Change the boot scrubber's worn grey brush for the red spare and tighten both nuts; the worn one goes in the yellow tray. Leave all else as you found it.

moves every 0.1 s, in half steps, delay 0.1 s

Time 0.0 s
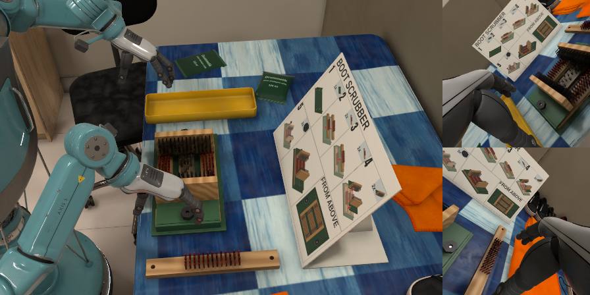C547 R471683382500600500600500491096t515488623i521606624m504606625e409669332 L451678477500600500400500509096t515512623i521394624m504394625e417671538

hold
R500494500 L500494500
R498478500e494494513 L498480500e496484498
R498460500500500498500e489484523 L498462500e489468495
R498448502e489472525 L498448500500500498500e487458492
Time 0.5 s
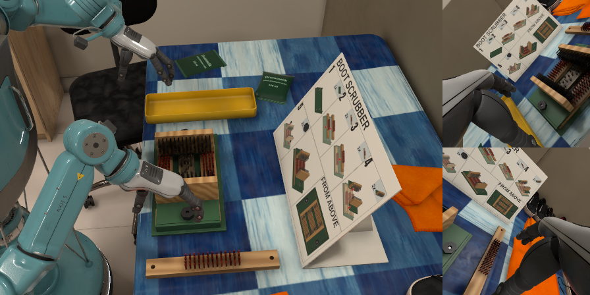C547 R471678382501600500600499491096t515488623i521606624m504606625e409667334 L451673477500600500400500509096t515512623i521394624m504394625e416667538

R498446500e493466523 L498446500e493458491
R502454500e494466519 L502452500e493460493
R502460500e492468517 L502460500e489464493
R500462500e490470519 L500462500e487466492
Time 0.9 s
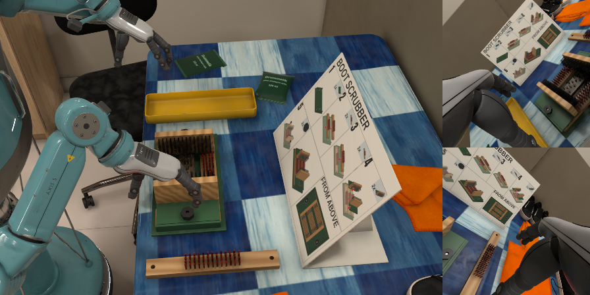C547 R471668382501600500600499491096t515488623i521606624m504606625e407660339 L451663477501600500400501509096t515512623i521394624m504394625e414658536

R500470500e487474521 L500468500e482470496
R502486500500500502500e488488519 L502484500500500502500e484482496
Re495500511 Le492496497
hold
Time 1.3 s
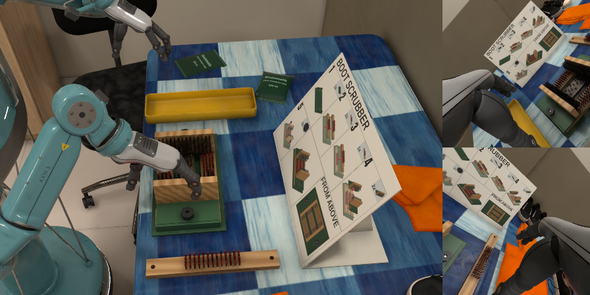C547 R471664382500600500600500491096t515488623i521606624m504606625e405657342 L451659477500600500400500509096t515512623i521394624m504394625e412654535

hold
R500498500 L500498500
hold
B506499506
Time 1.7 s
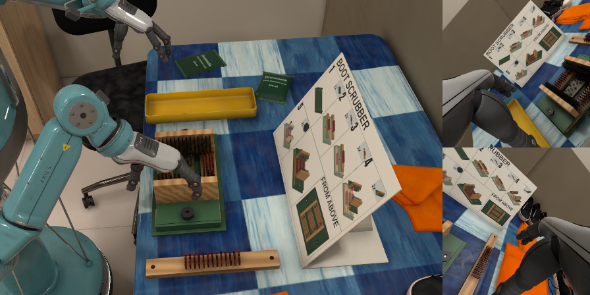C547 R471664382500600500600500491096t515488623i521606624m504606625e405657342 L451659477500600500400500509096t515512623i521394624m504394625e412655535

B520498519
B535497533
B545497543
B547497544
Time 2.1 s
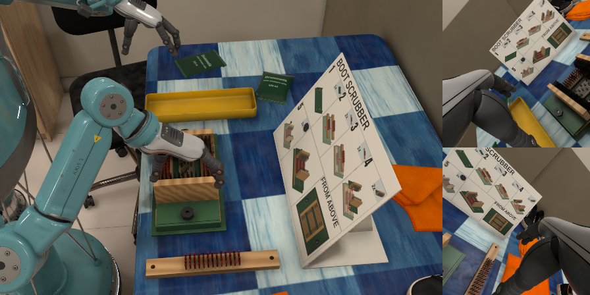C547 R489664392500600500600500499096t515488623i521606624m504606625e426657346 L460659484500600500400500500096t515512623i521394624m504394625e416655539

B540497538
B526498525
hold
hold
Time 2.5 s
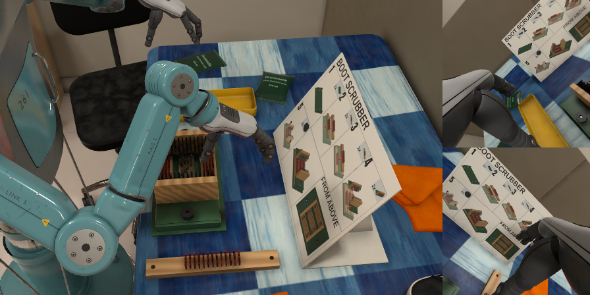C547 R505664402499600500600501508096t515488623i521606624m504606625e445657352 L469659492499600500400499492096t515512623i521394624m504394625e420655543

hold
hold
hold
R500500500
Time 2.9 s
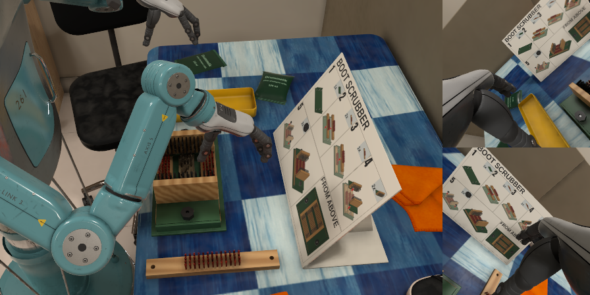C547 R503664402500600500600500507096t515488623i521606624m504606625e444657351 L467659492500600500400500493096t515512623i521394624m504394625e419655543

hold
hold
hold
Lt501499500i500499500
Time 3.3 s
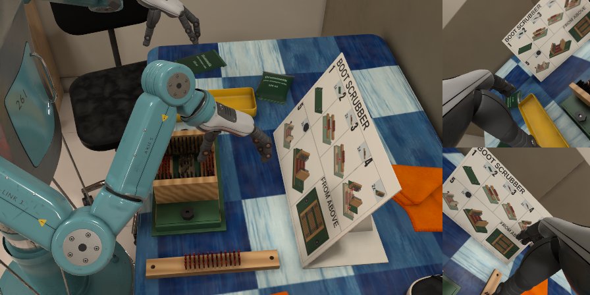C547 R503664402500600500600500507096t515488623i521606624m504606625e444657351 L467659492500600500400500493096t515512623i521394624m504394625e419654543

Lt524485503i501491496m500495499
Lt552455494i502480490m500483497
Lt557427475i505465476m500470490
Lt527413457i505469475m500463481
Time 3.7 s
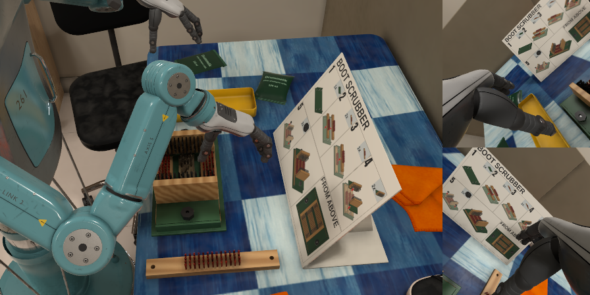C547 R503664402500600500600500507096t515488623i521606624m504606625e444657351 L467659492500600500400500493081t568471617i523374614m504375622e419654543

Lt492428459i503483484m500473482
Lt480458474
Lt483482489i500499498m500494494
Lt491493496
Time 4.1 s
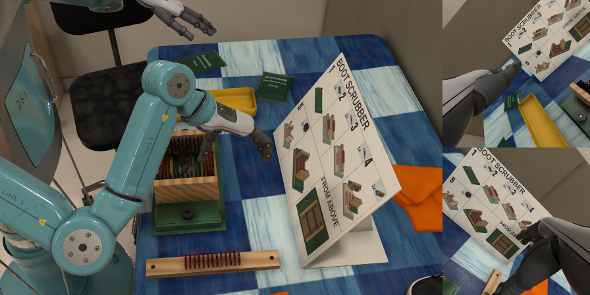C547 R503664402500600500600500507096t515488623i521606624m504606625e444657351 L467659492500600500400500493032t561400576i526357598m504348604e419654543

Rt502501500i500501500 Lt494496498
Rt524515503i501509496m500505499
Rt552545494i502520490m500517497 Lt498499500
Rt556573475i505535476m500530490
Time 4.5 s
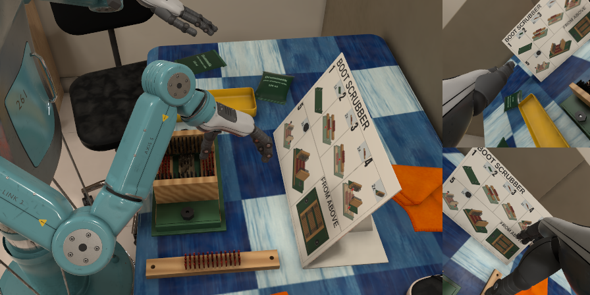C547 R503664402500600500600500507095t543504625i522613621m504614624e444657351 L467659492500600500400500493030t556396574i526357597m504346602e419654543

Rt527587457i505531475m500536481
Rt492572458i503517484m500527482
Rt480542474
Rt484518489i500501498m500506494
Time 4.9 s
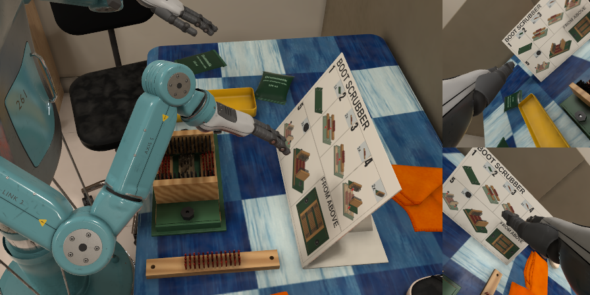C547 R503664402500600500600500507036t566596578i526643598m504651605e444657351 L467659492500600500400500493030t555396575i526357597m504346602e419654543

Rt493507495
R496504500504502498500t494504498 L500506498496498500500
R484518500516506498500 L497520492485494494500e470508518
R470536500531510496500t497501501 L494538485469490490500e440518531
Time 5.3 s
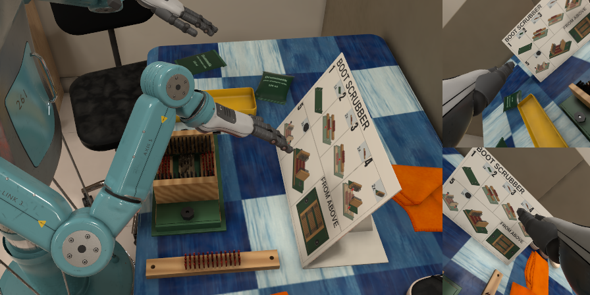C547 R502666402501600505600499505030t556604574i527643597m504653602e442660350 L467661491501600495400501491030t555396575i526357597m504346602e417655544

R456550501545514493500t499500500 L489556476455486487500e408538529
R445560501555518493500 L487568470446482483500
R441566501559520491500 L487572470444482483500
R441568503559518491500 L487572470442482483500
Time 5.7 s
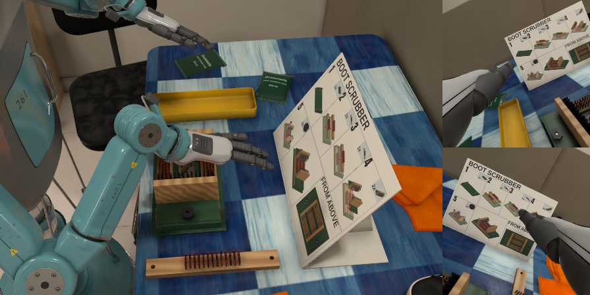C547 R492677404509591541599494492030t555604574i526643597m504653602e419676343 L466674484514591461403506478030t555396575i526357597m504346602e394665548

R443568505559518491500 L490574469442480481500e359560463
R442570509559520493500 L488576466442480481500e361562437
R440570511559520493500 L486578466442480483500e370550422
R440570515559520491500 L488578466444480483500
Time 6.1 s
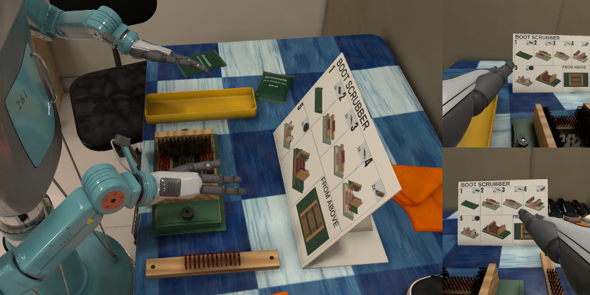C547 R480690407522564573597495476030t555604574i526643597m504653602e385685343 L464688476532564430408505462030t555396575i526357597m504346602e365677538

R441572519559520491500 L488578464444480481500
R443572521559518491500 L488578464444480481500
R445566524556518491500 L488574464446482483500
R451558522549518492500 L490564467451484486500
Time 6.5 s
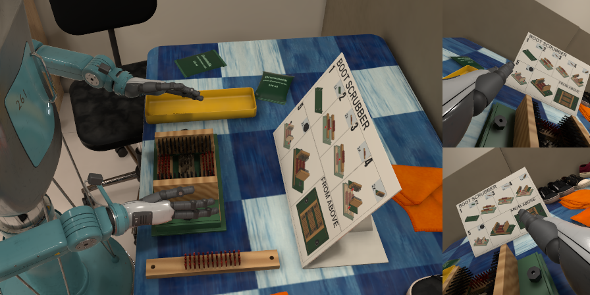C547 R468704412536527589592502462030t555604574i526643597m504653602e363684348 L462704468549527417414498449030t555396575i526357597m504346602e350682519

R461546520539514495500 L493548475461486487500
R474532513529508497500 L496532483475490491500
R487516507514504498500 L499516492486496496500
hold
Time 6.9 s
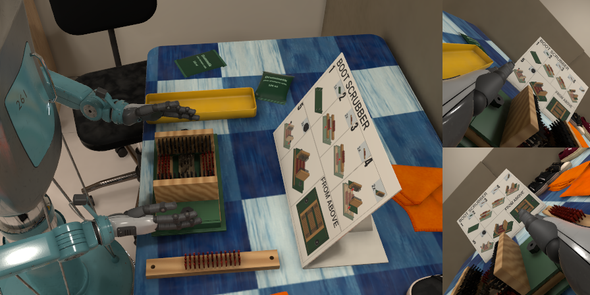C547 R462711415543507590589509456030t555604574i526643597m504653602e362683348 L461711464556507417418492444030t555396575i526357597m504346602e350685511

L500500500500500500500
hold
R498504500 L510504497
R488518501 L543522491
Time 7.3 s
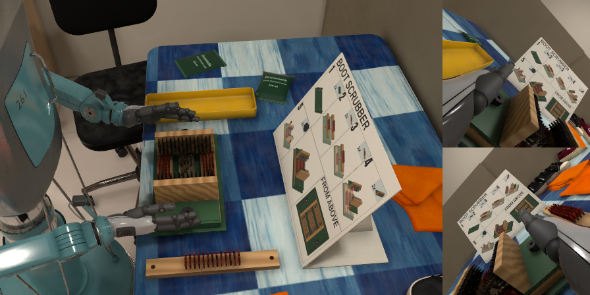C547 R462711415543506590590508456030t555604574i526643597m504653602e362683348 L462711463556506417418492444030t555396575i526357597m504346602e351685511

R480528502 L572534485
R480524502 L579528481
R481516510 L563516481
R486508537 L528508471
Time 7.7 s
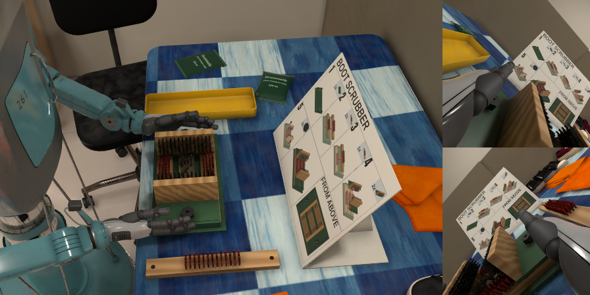C547 R458715416543507590590508456030t555604574i526643597m504653602e361683348 L476716460556506417418492444030t555396575i526357597m504346602e366690508

R499502554 L492502467
R531500542 L459500475
R557502525m501497504 L440498479m501499499
R568502518 L429498483
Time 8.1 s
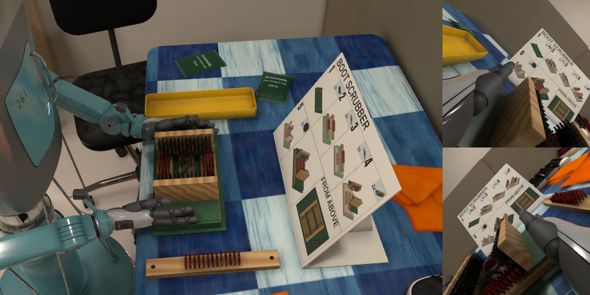C547 R463716423545507589589508454033t555604574i526643597m505660593e364686357 L471717457556507417418492444031t555396575i526357597m504343598e361689506

R568500518m500494508 L426498483500500500500m501503504
R570500519m500494509 L425496485m500506507
R567500516m500493509 L434496496m500508509
R548500502m499492509 L460498527m501508509
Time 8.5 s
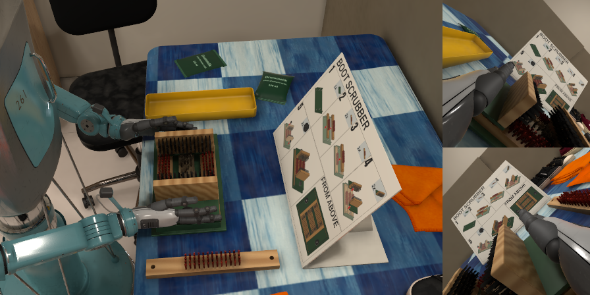C547 R477717423546507589588508454031t555604574i526643597m505656600e375689359 L456716456556508418418492443032t555396575i526357597m504341594e348685506

R514500486m499492508 L496498548m501510512
R460498467 L550500534
R416496460m500501499 L594502505m500500501
R395496465502498500500m500504496 L609502485m500497497
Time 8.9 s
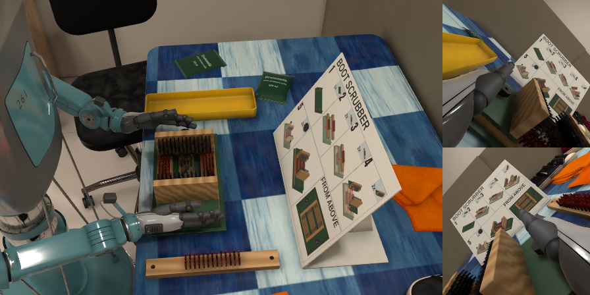C547 R470716418544507590589508456027t555604574i526643597m504649607e371687352 L465716463556507417417492444028t555396575i526357597m505350605e356687511

R405494487m500505496 L594502475
R440496527m500503497 L550502466
R486498551 L500500466
R529502542 L459500475
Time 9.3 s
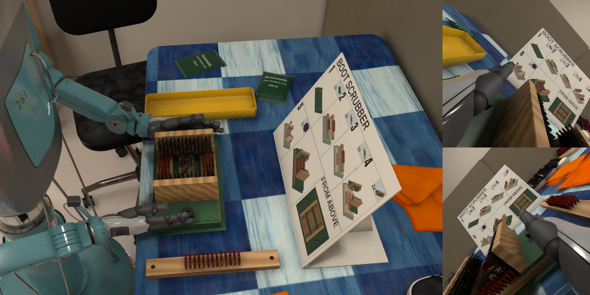C547 R457716421544507589589508455032t555604574i526643597m504658597e360684353 L476717458556507417418492444029t555396575i526357597m505347602e366690506

R555502529m501495506 L436498478
R570502525 L428498481
R573502527m500492509 L425498485m500501502
R571502529m499492508 L427498487m500502503
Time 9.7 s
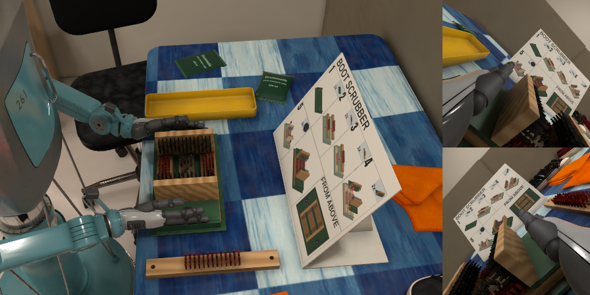C547 R470716422546507588588508453032t555604574i526643597m506657597e369688358 L463716457556508417418493444032t555396575i526357597m504341595e354687506

R564502524m499492508 L434498498e442480497
R546500506 L456498529m500506509
R514500484m499497502 L494498548m500507509
R463498469m499500500 L550500534m500507508
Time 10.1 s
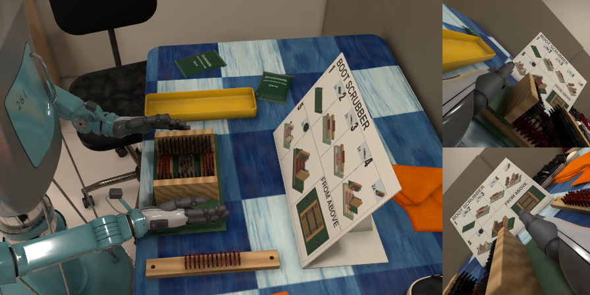C547 R479716422544507590589508456028t555604574i526643597m505649605e378689357 L455716462556507417418492444030t555396575i526357597m504345600e347684510

R418496460m500503498 L594502507m500502502
R393496465m500504498 L611502485
R403496486 L596504475
R443498525m500500499 L548502466m500499499
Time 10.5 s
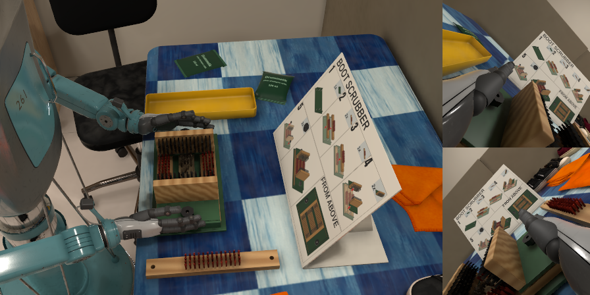C547 R459716416543507590590509456030t555604574i526643597m504654602e363683348 L476716460555506417417492444029t555396575i526357597m504347603e365689508

R488498551m500501498 L498500464
R529500542m500501499 L459498475
R555502529m501497504 L440498481
R570502525 L429498483
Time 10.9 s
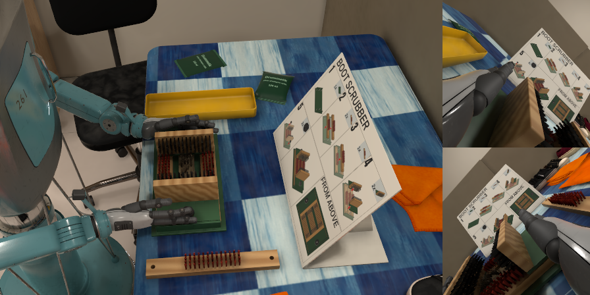C547 R463716422546507589588508454033t555604574i526643597m504660593e363686356 L470716457555507417417492444031t555396575i526357597m504344599e361689506

R572502523m500494508 L425498485
R572502525m500493509 L425496487
R566502522m499493508 L434496500m501507508
R548502506m499494507 L458498529m501509511
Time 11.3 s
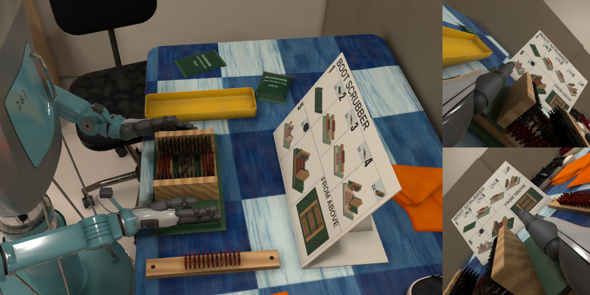C547 R477716423545507589589508454030t555604574i526643597m505653603e375689358 L456716457556508417418492444032t555396575i526357597m504341594e348685506

R514500488m499495504 L496500548m501509512
R461498469m499499500 L550500534m501507508
R416496460m500503496 L592502505m500499500
R393496465m500505494 L609502485m500497497
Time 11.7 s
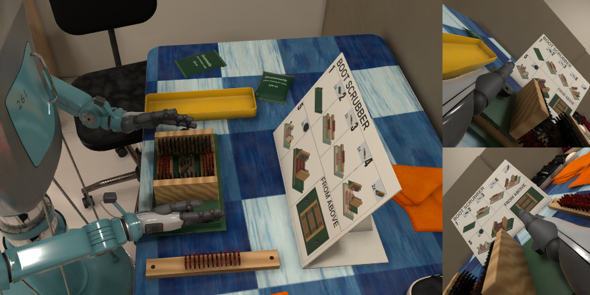C547 R470716418543507590590509456026t555604574i526643597m504646610e371687351 L465716463556507417417492444028t555396575i526357597m505350606e356687511

R403496486m500506494 L596502475
R442498527m500505494 L548502466m500498497
R488500551 L498500466m500498497
R529500544m501502498 L459500475m500498498
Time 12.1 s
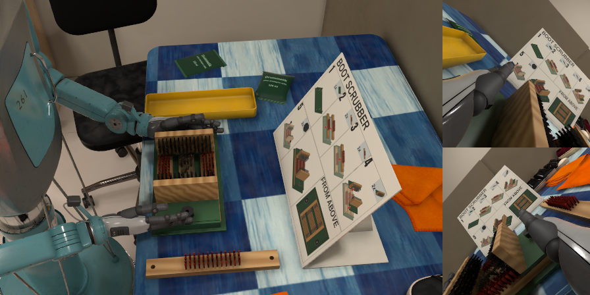C547 R458715420544507589589508455031t555604574i526643597m503657598e360684352 L476716458556507417418492444029t555396575i526357597m505348604e366690506

R555502531m501498503 L438498478m500498497
R571502527m501496505 L426498479
R574502523m500494507 L424498481m500501501
R572500525m500493509 L422498480m500502502
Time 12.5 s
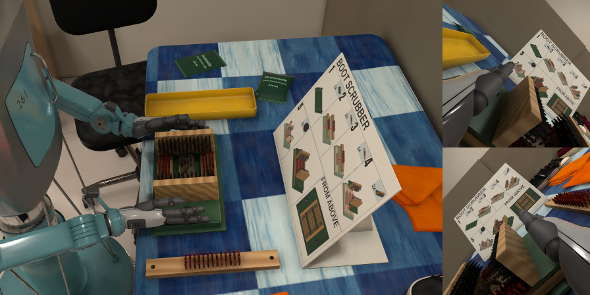C547 R470716423546507588588508453033t555604574i526643597m505659595e369688358 L463716458556508417418493444032t555396575i526357597m504341595e354687506

R564502522m499493508 L432498492
R546502506m499494506 L457498521m501505506
R508500483m499496503 L494498546m501506507
R437494458m500498500 L546496538m500504504
